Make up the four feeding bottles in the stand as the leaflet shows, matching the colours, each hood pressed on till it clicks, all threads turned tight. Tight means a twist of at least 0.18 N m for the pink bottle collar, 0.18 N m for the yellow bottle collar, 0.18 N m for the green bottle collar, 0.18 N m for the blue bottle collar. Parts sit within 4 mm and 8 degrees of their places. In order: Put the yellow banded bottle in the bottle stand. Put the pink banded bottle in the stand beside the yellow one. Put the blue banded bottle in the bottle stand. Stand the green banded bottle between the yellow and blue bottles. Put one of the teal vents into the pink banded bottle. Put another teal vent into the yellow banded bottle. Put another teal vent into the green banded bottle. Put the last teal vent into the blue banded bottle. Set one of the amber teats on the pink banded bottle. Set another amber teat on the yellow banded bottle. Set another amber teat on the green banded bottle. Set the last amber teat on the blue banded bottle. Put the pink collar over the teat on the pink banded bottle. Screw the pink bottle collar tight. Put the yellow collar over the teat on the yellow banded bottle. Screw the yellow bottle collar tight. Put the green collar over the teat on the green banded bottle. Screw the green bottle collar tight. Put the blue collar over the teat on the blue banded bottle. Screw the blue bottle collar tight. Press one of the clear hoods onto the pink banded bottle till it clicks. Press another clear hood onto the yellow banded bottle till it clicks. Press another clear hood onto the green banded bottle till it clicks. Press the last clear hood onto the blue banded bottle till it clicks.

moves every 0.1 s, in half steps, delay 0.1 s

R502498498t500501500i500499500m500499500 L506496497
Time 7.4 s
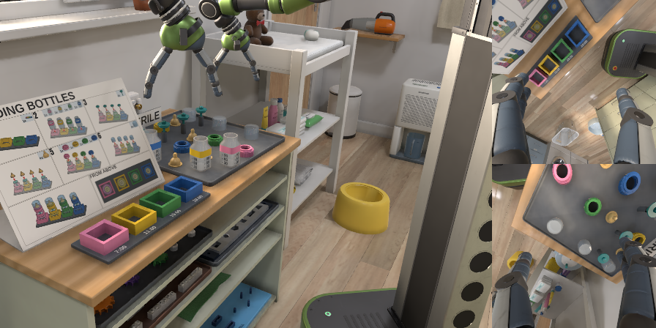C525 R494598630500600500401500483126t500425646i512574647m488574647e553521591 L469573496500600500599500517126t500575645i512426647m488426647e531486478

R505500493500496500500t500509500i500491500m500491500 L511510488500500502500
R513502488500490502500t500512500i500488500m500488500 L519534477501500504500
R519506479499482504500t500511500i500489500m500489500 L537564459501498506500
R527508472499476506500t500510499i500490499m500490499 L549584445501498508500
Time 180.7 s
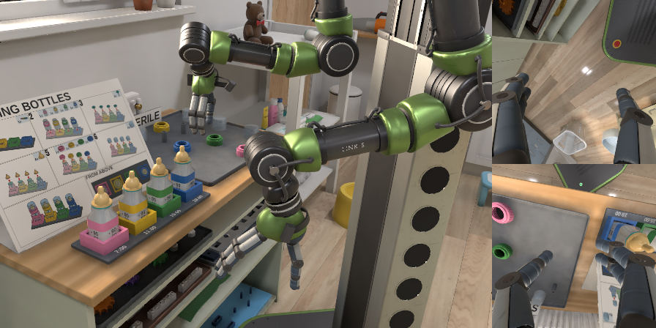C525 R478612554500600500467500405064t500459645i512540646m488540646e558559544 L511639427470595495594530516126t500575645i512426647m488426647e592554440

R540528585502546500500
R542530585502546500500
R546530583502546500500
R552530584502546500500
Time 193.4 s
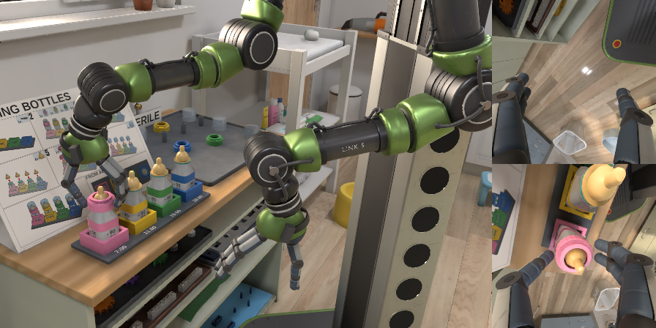C525 R431623462519598502598481507061t500461645i512538647m488538646e504552516 L511639427470595495594530516126t500575645i512426647m488426647e592554440

R500498500498424502500
hold
R502498502500484500500
hold
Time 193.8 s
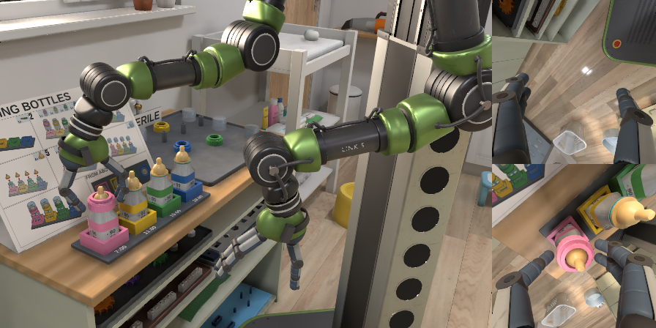C525 R430623462516598509587482546061t500461645i512538647m488538646e504552518 L511639427470595495594530516126t500575645i512426647m488426647e592554440

Rt500505501i500495500m500495501
hold
Rt500505500i500495500m500495500
Rt500505500i500495500m500495500
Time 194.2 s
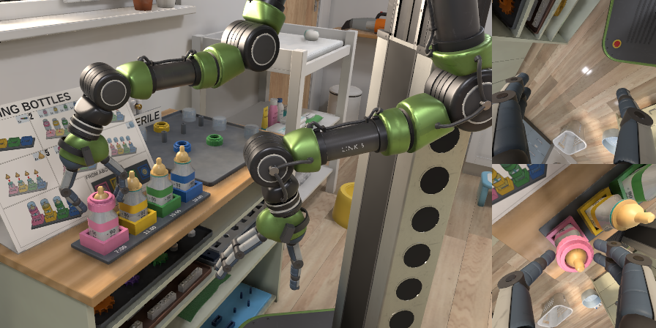C525 R430622462517598509587481546053t500465646i512535647m488535647e504552517 L511639427470595495594530516126t500575645i512426647m488426647e592554440

Rt500506500i500495500m500494500
Rt500501500i500494500
Rt500503499i500498499m500498499
Rt500508498i500494499m500494499
R500500500t500514497i500492498m500491498
Rt500515497i500490498m500490498
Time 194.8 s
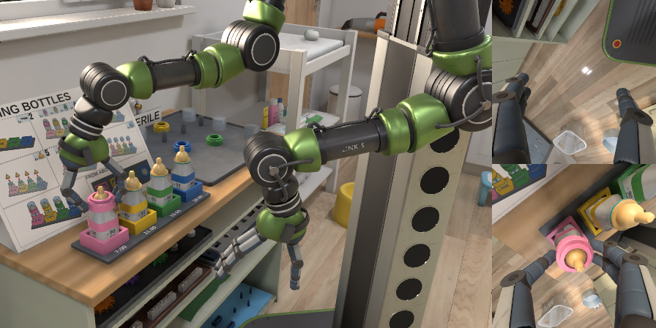C525 R430623462517598509587481546047t500467645i512532647m488532647e504552517 L511639427470595495594530516126t500575645i512426647m488426647e592554440

Ri500489498m500489498
hold
hold
R503498504500528500500
R503498504500558500500
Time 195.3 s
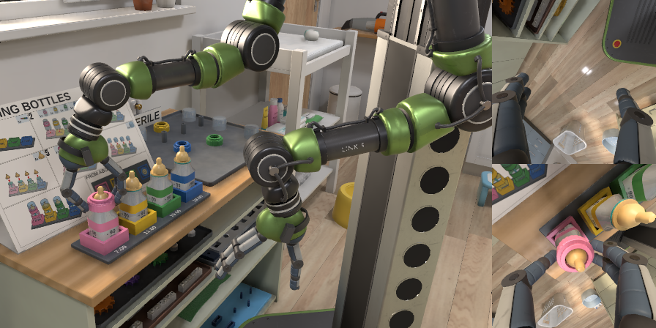C525 R430623462517598509588481543047t500468645i512532647m488532647e504552517 L511639427470595495594530516126t500575645i512426647m488426647e592554440

R501500506500592500500
R501500506500612500500
R501500506500626500500
R503498506500630500500
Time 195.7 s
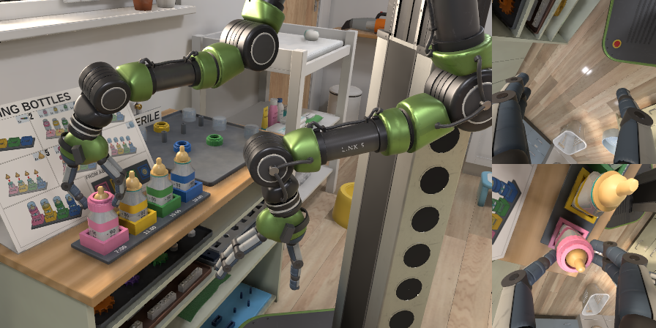C525 R430623462519598497597481485046t500468645i512531647m488532647e503551515 L511639427470595495594530516126t500575645i512426647m488426647e592554440

R503500506500630500500
R505498505500630500500
R505500503502630500500
R505500503502630500500
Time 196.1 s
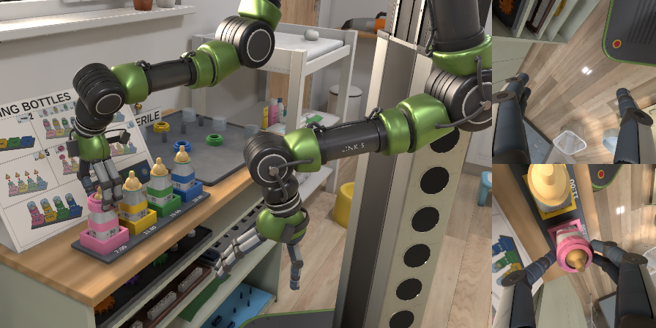C525 R431623463511598484558481421046t500468645i512531647m488532647e500549512 L511639427470595495594530516126t500575645i512426647m488426647e592554440

R504498501500630500500
R505498503500630500500
R504498501500630500500
R504500501500630498500
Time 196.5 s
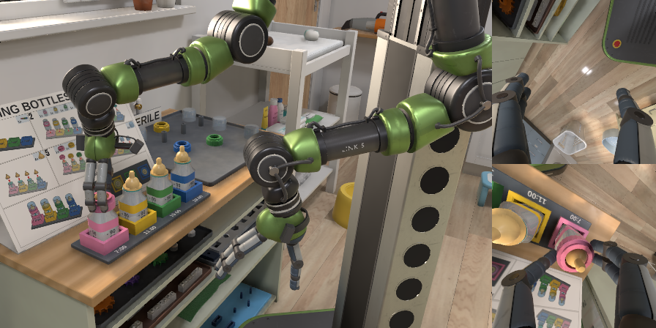C525 R431623462496598481485481403046t500468645i512532647m488532647e496546510 L511639427470595495594530516126t500575645i512426647m488426647e592554440

R504500499500630498500
R504500499500630500500
R504498499500630500500
R504498499498630500500
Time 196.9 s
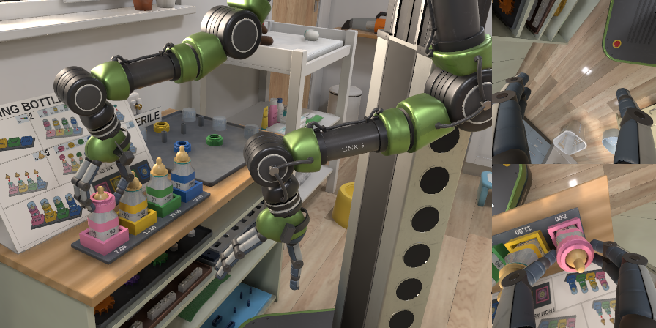C525 R432623462484598490421481441046t500468645i512532647m488532647e493544509 L511639427470595495594530516126t500575645i512426647m488426647e592554440

R502500498498630500500
R502500498498630500500
R500500498498630500500
R500500498496630501500
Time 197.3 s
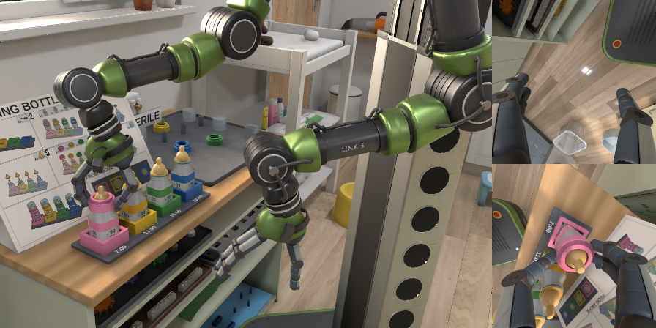C525 R432623462481598504403481513046t500468645i512532647m488532647e493545511 L511639427470595495594530516126t500575645i512426647m488426647e592554440

R498500498496630503500
R498500498498630502500
R498500498498632502500
R496500501498632502500
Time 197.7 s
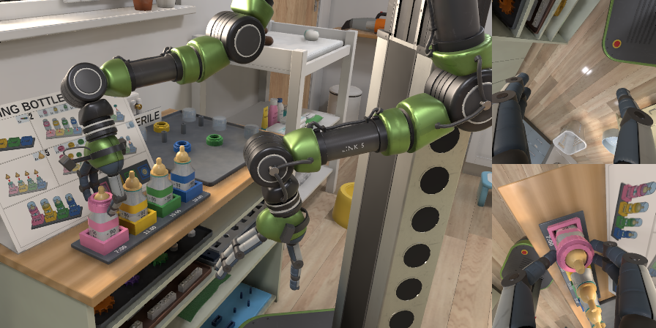C525 R431623461489598517440480578047t500468645i512531647m488532647e496548515 L511639427470595495594530516126t500575645i512426647m488426647e592554440

R496500501498632502500
R496500503499630504500
R496500503499630504500
R496500503499628504500
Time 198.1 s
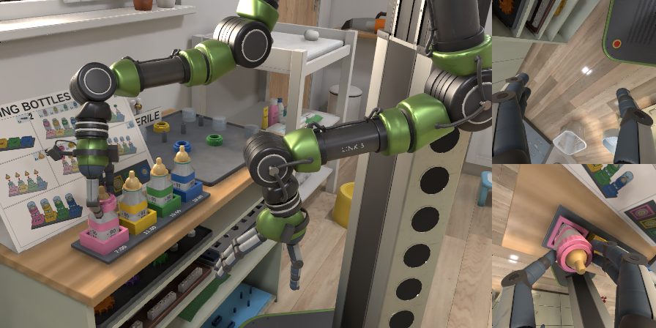C525 R431623461502598520503480598047t500468645i512531647m488532647e500550517 L511639427470595495594530516126t500575645i512426647m488426647e592554440

R496500503499614504500
R496500503501594504500
R498500502501560504500
hold
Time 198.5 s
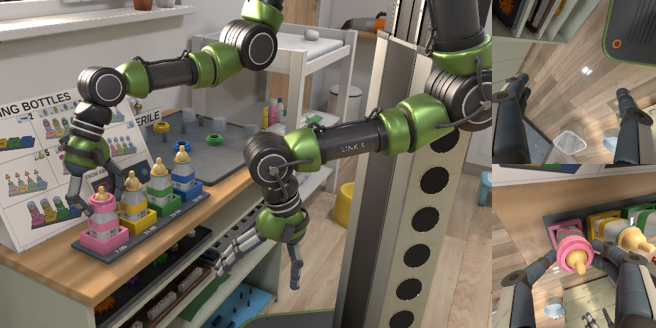C525 R431623461513598514565481574046t500468645i512531647m488532647e503552518 L511639427470595495594530516126t500575645i512426647m488426647e592554440

hold
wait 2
R500498502500500500500t500507499i500494499m500494499
Rt500499500i500499500m500499500
Rt500498500i500502500m500502500
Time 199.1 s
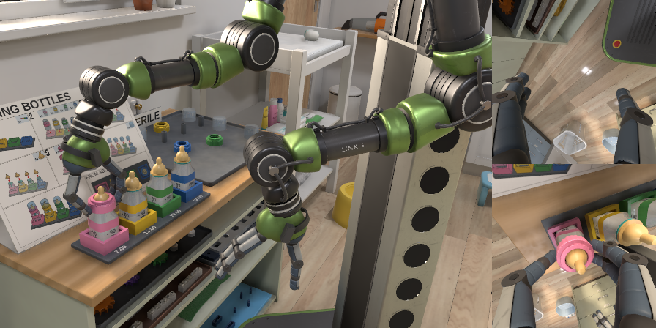C525 R430623461513598514568481571047t500468645i512532647m488532647e503552518 L511639427470595495594530516126t500575645i512426647m488426647e592554440

Rt500498500i500503500m500503500
Rt500497500i500504500m500504500
Rt500494500i500506500m500506500
Rt500495500
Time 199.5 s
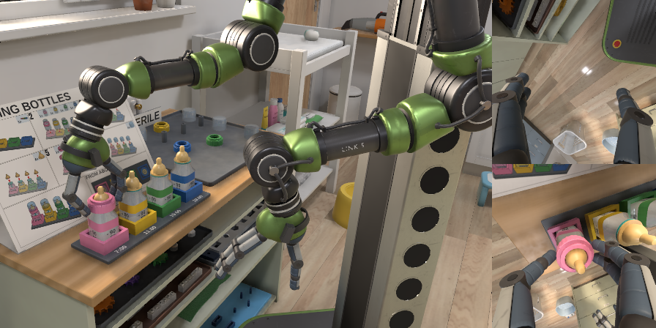C525 R430623462513598514568481571055t500464646i512535647m488536647e503552518 L511639427470595495594530516126t500575645i512426647m488426647e592554440

Ri500503500m500503500
hold
hold
R502500502500486500500
R504500501500458500500
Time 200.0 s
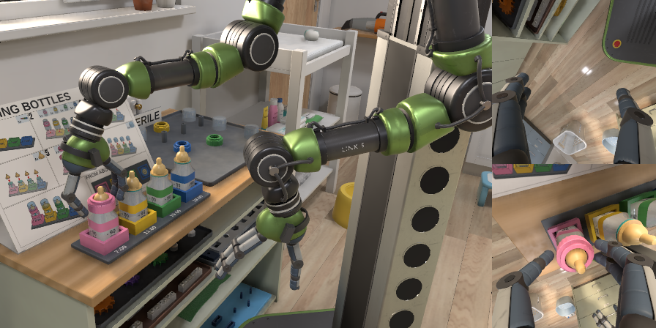C525 R430623462513598514567481572061t500461645i512538647m488539647e503552518 L511639427470595495594530516126t500575645i512426647m488426647e592554440

R504498499500426500500
R504498499500398500500
R506498499500380500500
R506498499500372500500
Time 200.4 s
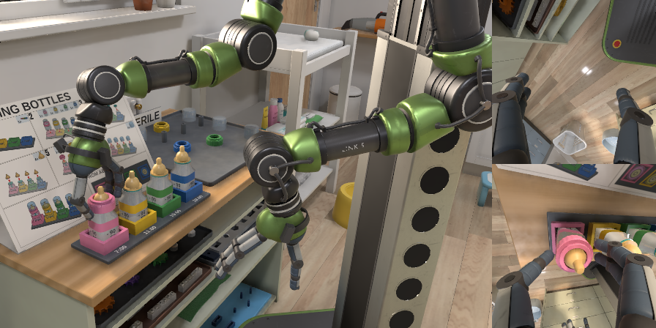C525 R431623462504598519520480596061t500461645i512538647m488539647e502551518 L511639427470595495594530516126t500575645i512426647m488426647e592554440

R506498501500370500500
R504498501500370498500
R505498503500370498500
R505498503500370498500
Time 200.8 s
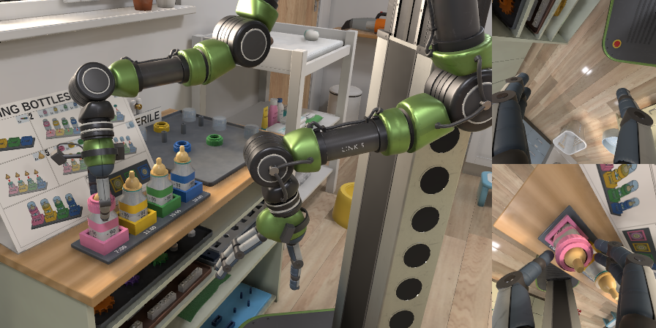C525 R431623462489598517447480582061t500461645i512538647m488539647e498549516 L511639427470595495594530516126t500575645i512426647m488426647e592554440

R505498503500370498500
R505500503500370498500
R503498504500372498500
R503498506500372500500
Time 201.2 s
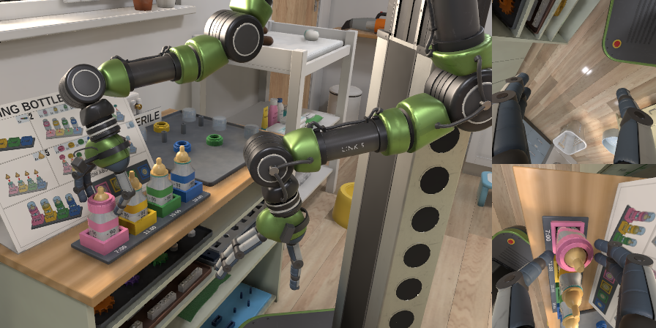C525 R432623462481598504404480521061t500461645i512538647m488539647e494546512 L511639427470595495594530516126t500575645i512426647m488426647e592554440

R501498504500372500500
R501498506502370500500
R501498504502370500500
R501498504502370500500
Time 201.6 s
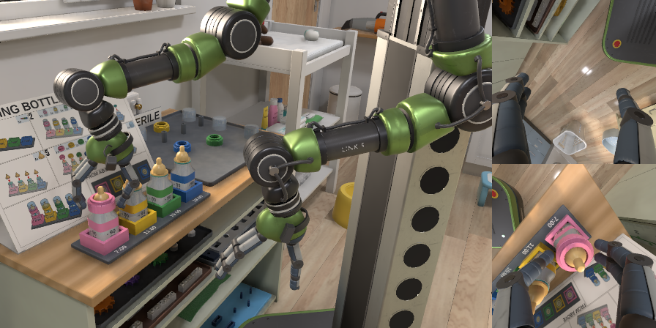C525 R431623463483598489417480447061t500461645i512538647m488539647e493544510 L511639427470595495594530516126t500575645i512426647m488426647e592554440

R499498504502370500500
R499498504502370500500
R498498502502370500500
R500500502502370500500
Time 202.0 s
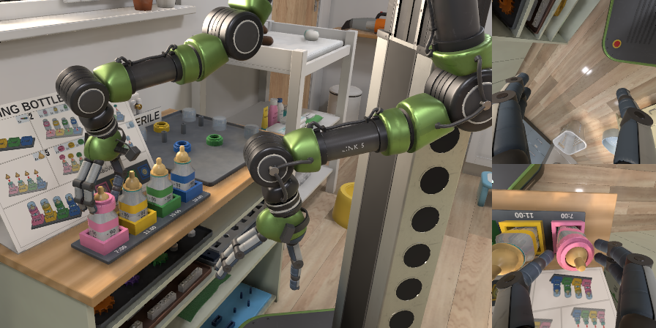C525 R431623463496598481478480404061t500461645i512538647m488539647e495545509 L511639427470595495594530516126t500575645i512426647m488426647e592554440

R498500502502370500500
R498500500500370502500
R498498498500370502500
R500498500500372502500
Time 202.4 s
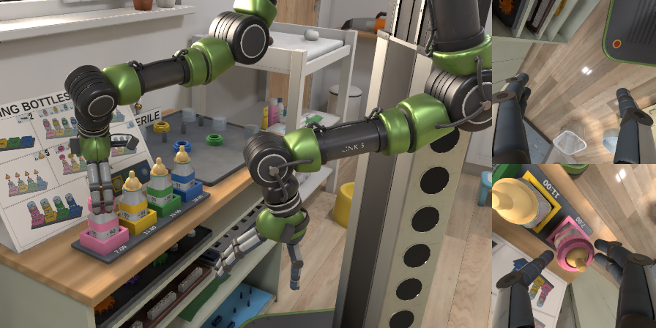C525 R430623462510598484552481417061t500461645i512538647m488539647e499548511 L511639427470595495594530516126t500575645i512426647m488426647e592554440

R500498498500372502500
R500498500500372500500
R500498498500370500500
R500498498500370502500
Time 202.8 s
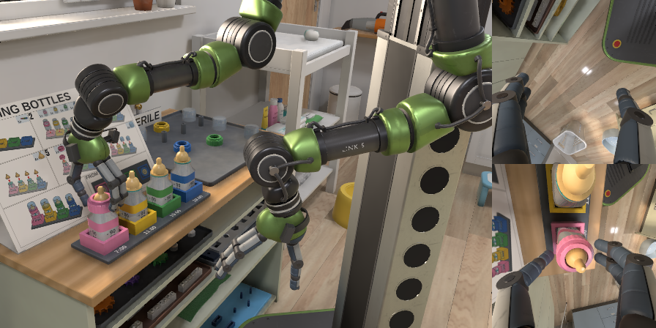C525 R430623462519598496595480477061t500461645i512538647m488539647e502550515 L511639427470595495594530516126t500575645i512426647m488426647e592554440

R500500498498380502500
R500498498498396502500
R502500500498424502500
R502498500500456502500
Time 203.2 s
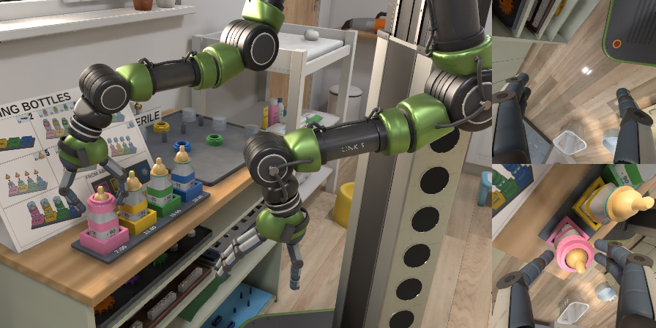C525 R430623462517598508590481540061t500461645i512538647m488539647e504552517 L511639427470595495594530516126t500575645i512426647m488426647e592554440

hold
R500498502500496500500
Rt500505500i500495500m500495500
hold
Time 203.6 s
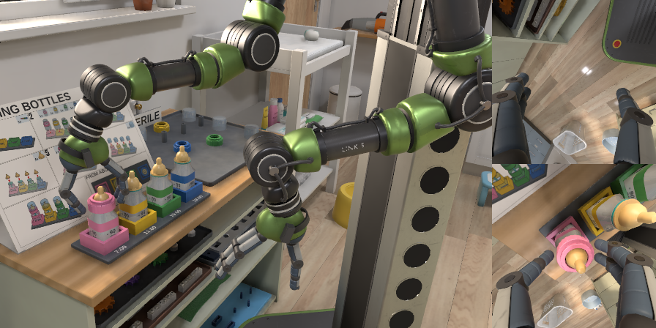C525 R430623462516598509586481547060t500461646i512538647m488538647e504552517 L511639427470595495594530516126t500575645i512426647m488426647e592554440

R502498502t500505500i500495500m500495500
Rt500505500i500495500m500495500
Rt500505500i500495500m500495500
Rt500505500i500495500m500494500
Rt500502499i500498499m500498499
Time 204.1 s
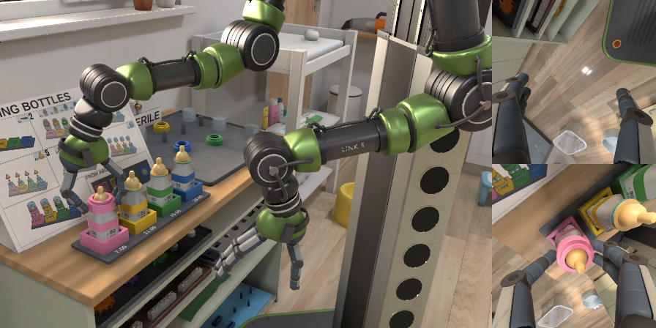C525 R430623462516598509587481546049t500467646i512532647m488533647e504552517 L511639427470595495594530516126t500575645i512426647m488426647e592554440

Rt500507498i500495498m500494498
Rt500512497i500491498m500491498
Rt500514497i500490498m500489498
Rt500514497
Ri500490498
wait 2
R502498502500528500500
R501498504500560500500
R501498506500594500500
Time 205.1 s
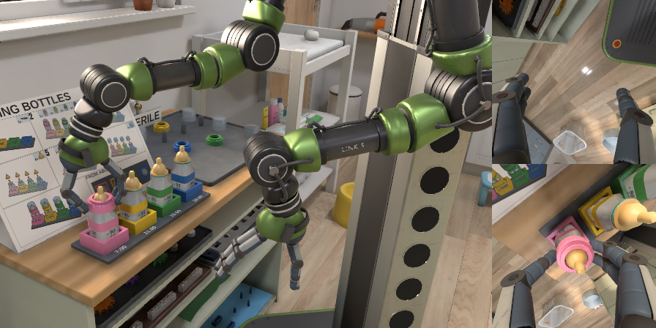C525 R430623462517598508590481539047t500468645i512531646m488532647e504552517 L511639427470595495594530516126t500575645i512426647m488426647e592554440

R501500506500614500500
R503500506500626500500
R503500506500630500500
R503498506500630500500
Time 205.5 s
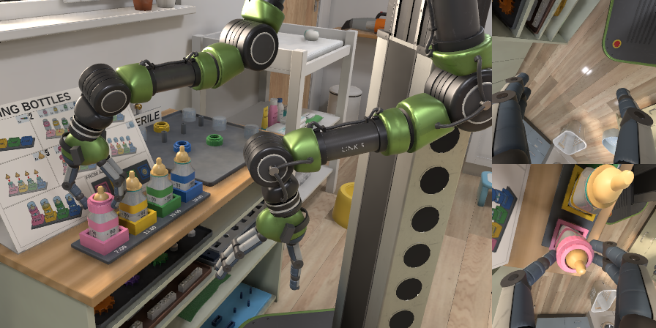C525 R430623462519598497597481484046t500468645i512531646m488532647e503551515 L511639427470595495594530516126t500575645i512426647m488426647e592554440

R503498504500630500500
R505498503500630500500
R505498503500632500500
R505498503500632500500
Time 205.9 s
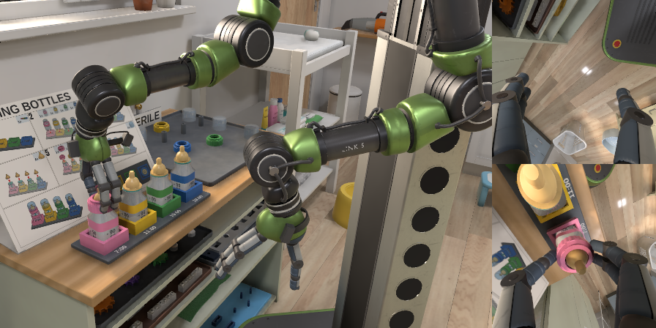C525 R431623463509598483549481415046t500468645i512531646m488532647e499548511 L511639427470595495594530516126t500575645i512426647m488426647e592554440

R504498501500632500500
R504498501500630500500
R504498501500630498500
R504498499500630498500
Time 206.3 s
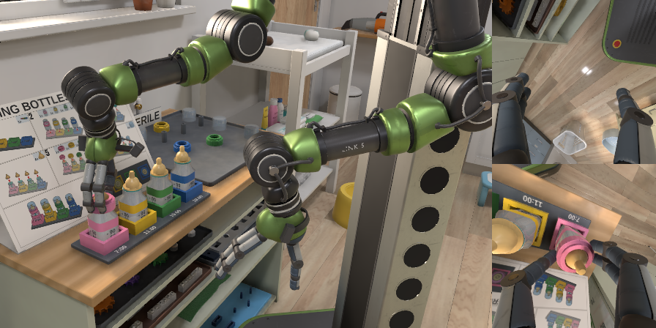C525 R431624462494598482474481405046t500468645i512531646m488532647e495545509 L511639427470595495594530516126t500575645i512426647m488426647e592554440

R504500499498630498500
R504498499498632500500
R504498497498632500500
R502498498498632500500
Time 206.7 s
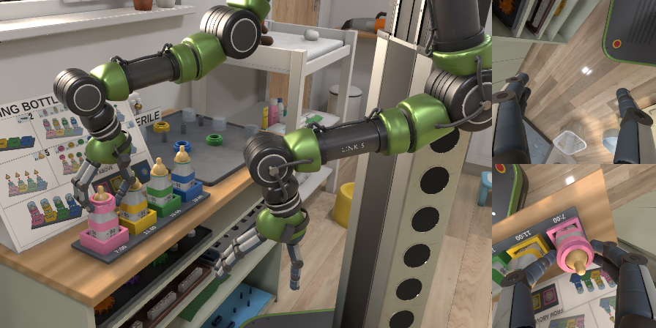C525 R432624462483598491415480451046t500468645i512531646m488532647e493544510 L511639427470595495594530516126t500575645i512426647m488426647e592554440

R502500498498632500500
R500500498498632500500
R500500498496632501500
R498500498496632501500
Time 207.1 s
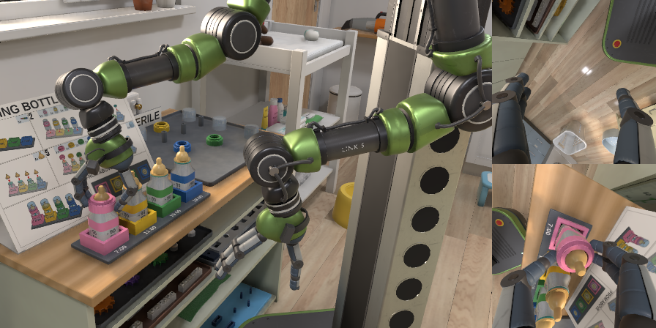C525 R432624462481598506405480526046t500468645i512531646m488532647e494546512 L511639427470595495594530516126t500575645i512426647m488426647e592554440

R498500498496632503500
R496500499498632502500
R496500499498630502500
R496500501498622502500
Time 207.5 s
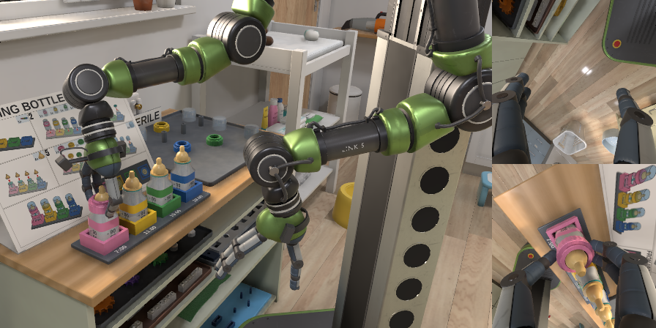C525 R431624461491598518451480585046t500468645i512531646m488532647e498549516 L511639427470595495594530516126t500575645i512426647m488426647e592554440

R496498501498612502500
R496498503499598504500
R498498502499586504500
R498498502501570504500
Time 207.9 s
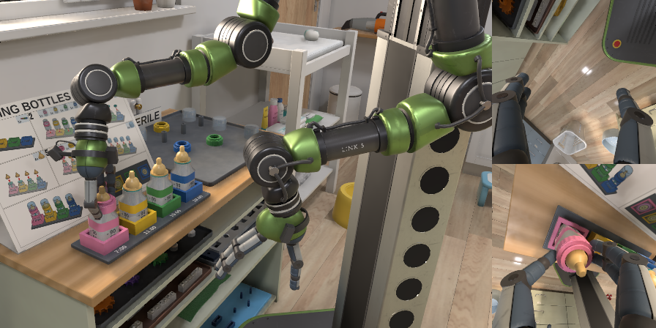C525 R431624461504598519513481597046t500468645i512530646m488532647e501551518 L511639427470595495594530516126t500575645i512426647m488426647e592554440

R500498500500554502500
R500500500500534502500
hold
Rm500487497
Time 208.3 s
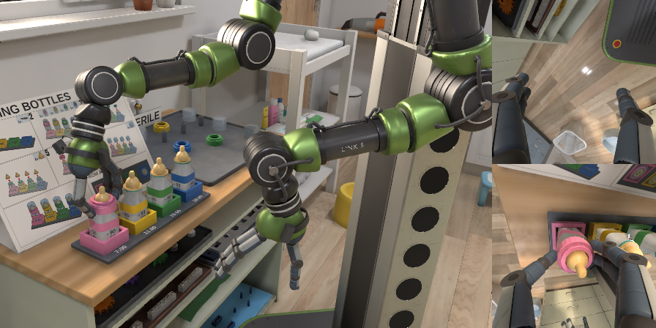C525 R430624461508598517539481590047t500468645i512530646m488533647e502551518 L511639427470595495594530516126t500575645i512426647m488426647e592554440

hold
hold
R504500501500520502500
R504500501500536502500
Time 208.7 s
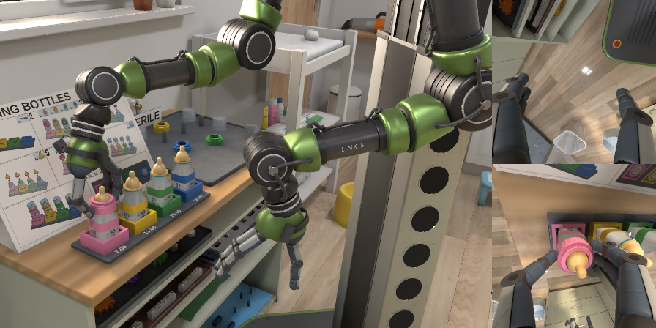C525 R430624461508598517541481589046t500468645i512530646m488533647e502551518 L511639427470595495594530516126t500575645i512426647m488426647e592554440

R504500501500534502500i500493499
hold
hold
hold
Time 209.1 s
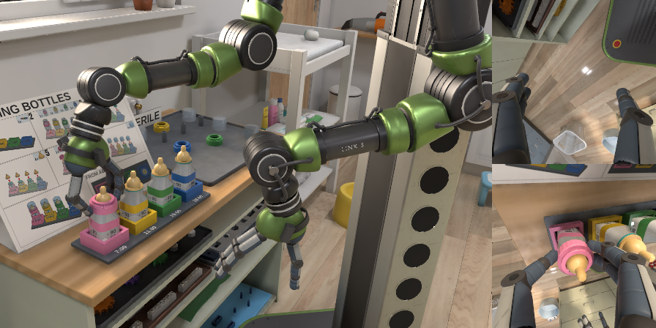C525 R430623462511598516554481582044t500469645i512527646m488533647e503552518 L511639427470595495594530516126t500575645i512426647m488426647e592554440

hold
R506502497500480500500
R506502497500462500500t500509498i500497500m500489498
R506502497500464502500t500503500i500499500m500496500
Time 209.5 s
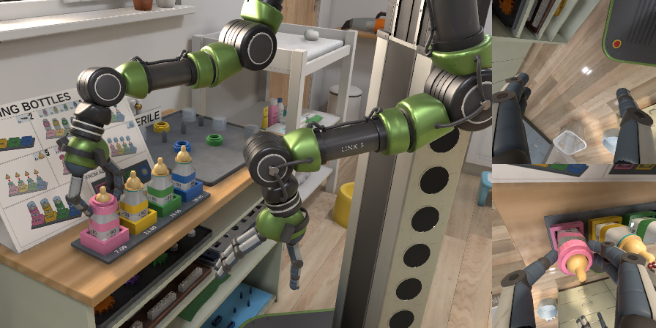C525 R430624461510598517546481587044t500469645i512527646m488533647e502552518 L511639427470595495594530516126t500575645i512426647m488426647e592554440

R504500499500478502500t500499500i500501500m500501500
R502500502t500498500i500502500m500502500
Rt500497500i500503500m500504500
Ri500503500
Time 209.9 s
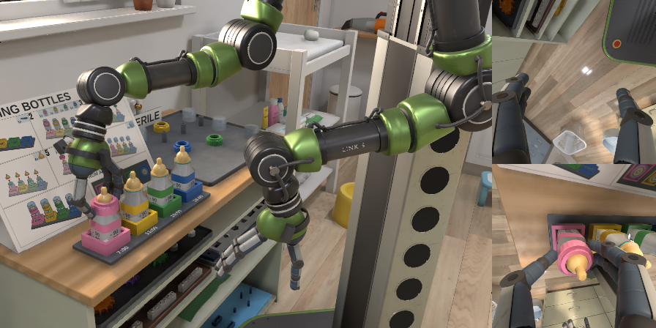C525 R431624461507598518538481591048t500467645i512529646m488535647e502552518 L511639427470595495594530516126t500575645i512426647m488426647e592554440

Rt500498500
Rm500499500
R500494502t500498500i500502500m500500499
R502476502i500504500
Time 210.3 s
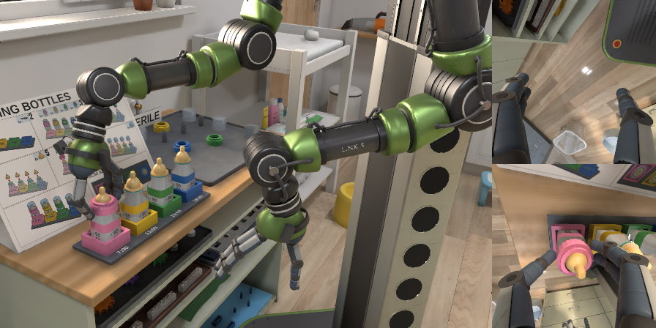C525 R431624461507598518538481591053t500464645i512531646m488536647e502552518 L511639427470595495594530516126t500575645i512426647m488426647e592554440

R502454502i500504500
R502430502i500504500
R503418506500502500500t500496500i500506500m500503500
R509416525500506500500t500495500m500504500
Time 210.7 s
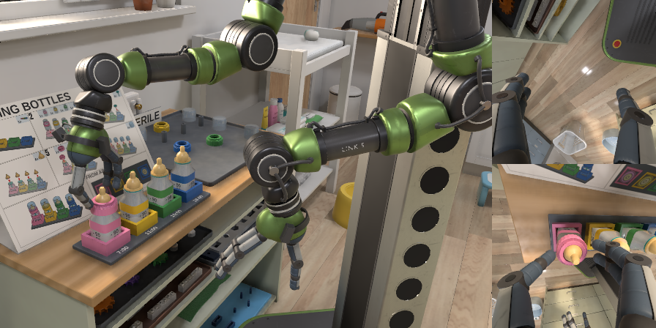C525 R431614461507598517538481591057t500463645i512536646m488537646e503552519 L511639427470595495594530516126t500575645i512426647m488426647e592554440

R519422550498512500500i500505500
R530446583498518500500
R539470608498522500500
R545494623498522500500
